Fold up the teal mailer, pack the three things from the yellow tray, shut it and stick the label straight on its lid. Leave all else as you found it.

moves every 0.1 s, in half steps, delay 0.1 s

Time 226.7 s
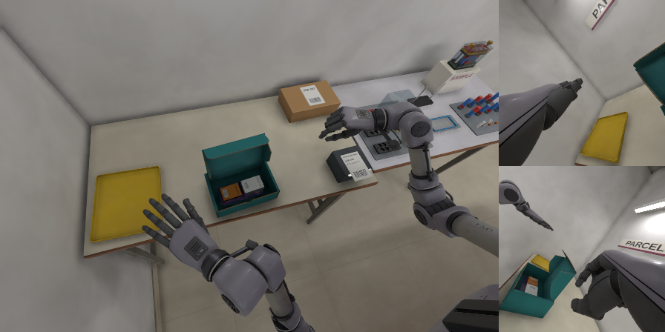C561 R568644363439579501421439501010t515529625i522564626m505544574r489540566l473538559e655666309 L466646289453581535562558447030t555396574i530357597m505346602r480356597l456378586e542681222

Lt509506503i499504505m500502502r500500501
Lt522530519i499510512m500512511r501504505l500501501
Lt516559537i497525521m500528519r501512512l501505505
Lt484583545i496531521m500533518r503526519l502509510
Lt446585531m500529511r503526517l504516514
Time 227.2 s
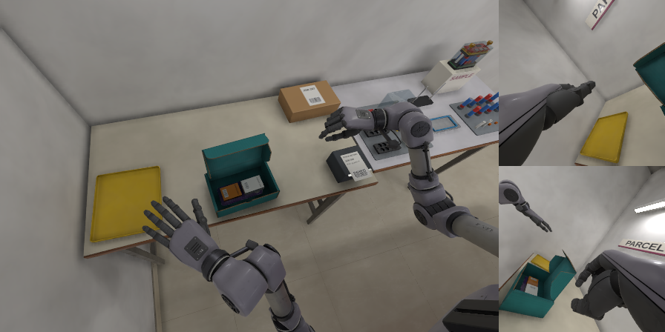C561 R568644363439579501421439501010t515529625i522564626m505544574r489540566l473538559e655666309 L466646289453581535562558447045t576424593i529369609m505360614r480361603l456380587e542681222

Lt446557513i498514507m500518505l503512511
Lt468530500m500511502r501514505l501506505
Lt487512497l501503502
Lt493505498l501504502
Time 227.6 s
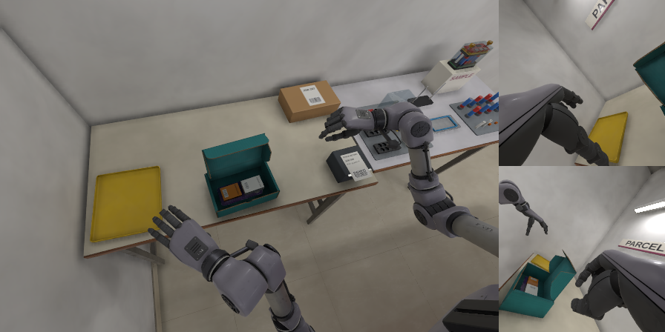C561 R568644363439579501421439501010t515529625i522564626m505544574r489540566l473538559e655666309 L466646289454581535562558447096t522507625i526394624m505391625r483388620l459394601e542681222

Rt500497500i500505501m500500503r500500501
Rt500485502i502518502m500501518r500498512l500499504
Rt500471501i503528501m500520540r500508536l501499523
Rt500466498i503534497m500554545r497542552l496521545
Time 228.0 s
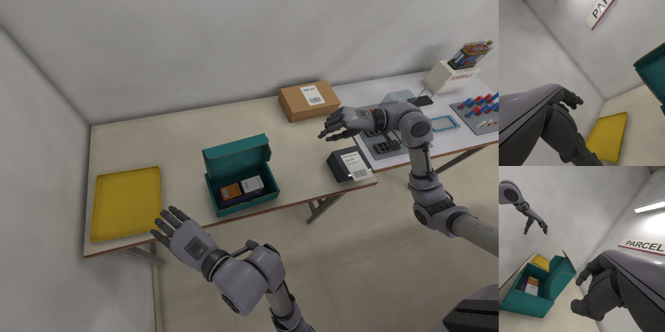C561 R568644363439579501421439501018t515524625i523571627m505543581r489539570l473537561e655666309 L466646289453581535562558447096t515512623i526395624m505393625r484394622l461401605e542681222

Rt501474496m500553529r496559541l489558540
Ri501512497m500535508r496553517l487562517
Rm500518500r498525501l492539497
Rr499512498l497514494
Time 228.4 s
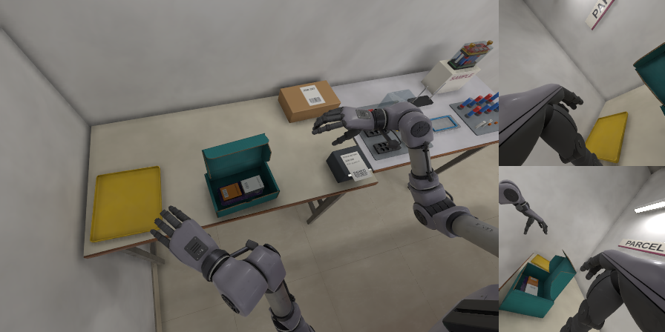C561 R568644363439579501421439501096t515489623i526604624m505597625r485594624l463588609e655666309 L466646289453581535562558447096t515512623i526395624m505393625r484394622l461401605e542681222

Rl499506497
R494506502501498499500t500508502i499494501m500496500r500500499l501496502 L504498504500504500500
R479524513504494499500t500511502i499491501r500496500l501496502 L514490519503516500500
R463544525509488498500i499492501m500495500r500496500 L522482534503528500500
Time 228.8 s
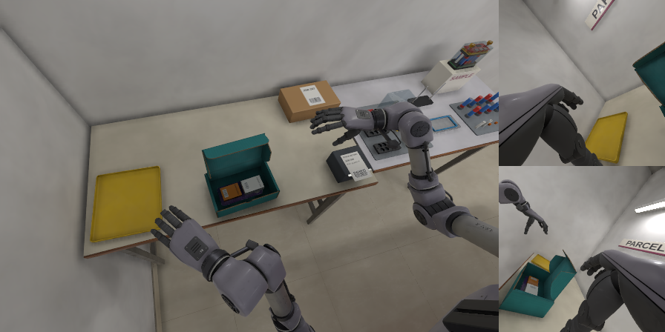C561 R568645363439579501421439500096t516489623i526603625m505605625r484604622l461600604e654666309 L466646289454581536561558446096t515512623i526395624m505393625r484394622l461401605e542681222

R451560532513484497500t499506500i499494500m500495500r500495500l501497501 L524478540503534500500
R442568538514482498500t499504500i499495500m500495500l501496502 L527476543504536499500
R441568536514482498500t500504500i500495500m500495500r500496500l501495502 L527478540504536499500
R447564534514484495500t500505500i499495500m500495500r500495500l501495501 L529476541504536499500
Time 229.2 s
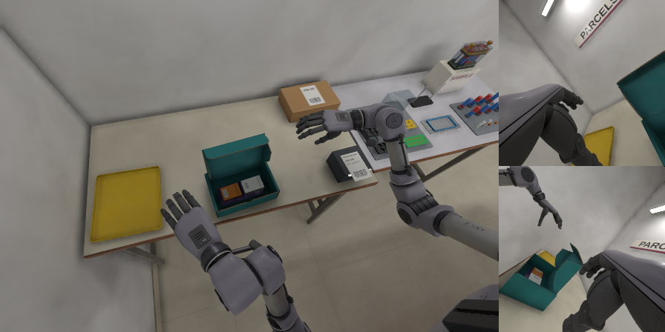C561 R557657369440580500421441486080t515500624i525593625m505598625r485598622l462592608e639666310 L472642298464580547547560435096t515512623i526395624m505393625r484394622l461401605e537680224

R457552527512488495500t500504500i499495500m500495500r500495500 L527478543504536499500
R470538521509490498500t500504500i500495500m500495500r500495500l501496500 L527478543506536498500
R487518509t500504500i500495500m500495500r500495500l501495500 L527478540506536498500
R499504501t500504500i500495500m500495500r500495500l501494500 L529478541506536500500
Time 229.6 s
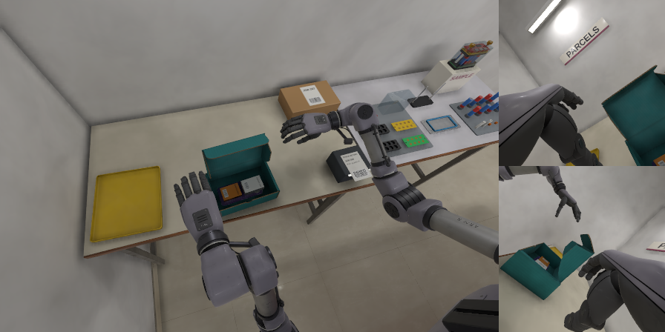C561 R548669376442581501422444473069t515505625i524587625m505592625r485592622l464586609e627661314 L478637308478579558528562426096t515512623i526395624m505393625r484394622l461401605e527678225

Rt500504500i500495500m500495500r500495500l501494500 L528476544506538500500
Rt500504500i500495500m500495500r500495500l501495500 L528476544504538499500
Rt500504500i500495500m500495500r500495500l501494500 L526476544504536499500
Rt500504500i500495500m500495500r500495500l501494500 L526478544504536499500
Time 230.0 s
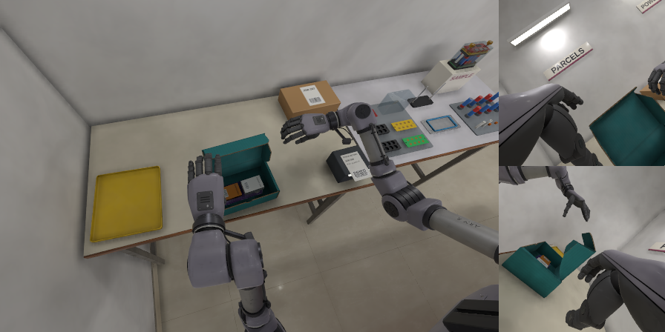C561 R547670376442581501422444472058t515510625i524580625m505585625r486586622l465578609e627661314 L485632317495577564507564423096t515512623i526395624m505393625r484394622l461401605e518674227

Rt500504500i500495500m500495500r500495500l501495500 L528478544504536499500
R500500500t500504500i500495500m500495500r500495500l501495500 L526478544504536499500
Rt500504500i500495500m500495500r500495500l501495500 L527476546506536498500
Rt500504500i500495500m500495500r500495500l501495500 L527476546506536498500
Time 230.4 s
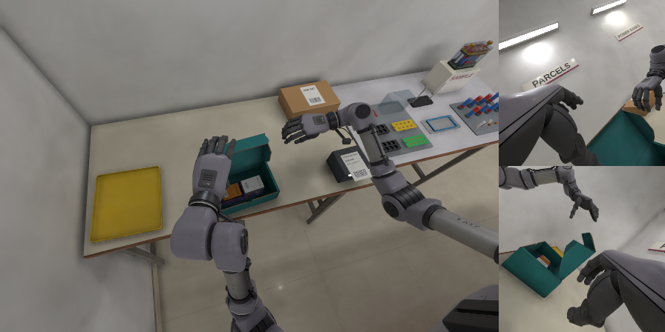C561 R547670376442581501422444472047t515515625i523574625m505579625r486580622l467571609e627661314 L492627327513575565487566426096t515512623i526395624m505393625r484394622l461401605e511668234

Rt500505500i500495500m500495500r500495500l501495500 L527478546504536499500
Rt500505500i500495500m500495500r500495500l501495500 L527478546504534499500
Rt500505500i500495500m500495500r500495500l501495500 L523480541504532499500
Rt500505500i500495500m500495500r500495500l501495500 L519484534503526500500
